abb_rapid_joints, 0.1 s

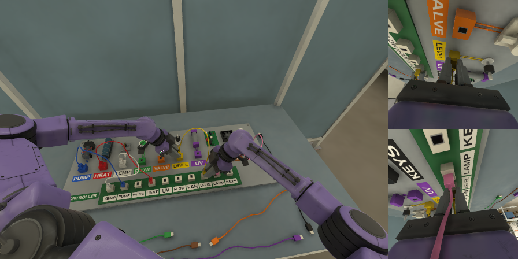R joints 68 0 95 61 -60 -85 -45, 463 146 52, -29 40 -87, -82 -57 0, 15. L joints 101 77 51 108 -67 -43 -24, 487 304 53, 28 -41 -87, 82 57 0, 15. Torso joints 735. Base. Camera 123 36 691, 61 30 -73, 45 -89 0
T_ROB_R: MoveAbsJ [67.5,-0.2,95.2,61.0,-59.7,-85.1,-45.0], vmax, fine, tool0;
T_ROB_R: g_MoveTo 14.8;
T_ROB_L: MoveAbsJ [101.4,76.6,51.2,108.3,-66.6,-42.9,-24.4], vmax, fine, tool0;
T_ROB_L: g_MoveTo 14.8;
Set_torso [735.3];
Set_base [0.0,0.0,0.0];

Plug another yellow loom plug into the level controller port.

T_ROB_R: MoveAbsJ [67.3,0.0,95.3,60.9,-59.6,-84.7,-45.1], vmax, fine, tool0;
T_ROB_R: g_MoveTo 35.8;
T_ROB_L: MoveAbsJ [101.3,77.1,51.3,108.4,-66.7,-42.3,-25.2], vmax, fine, tool0;
T_ROB_L: g_MoveTo 35.8;
Set_base [0.1,0.0,0.0];
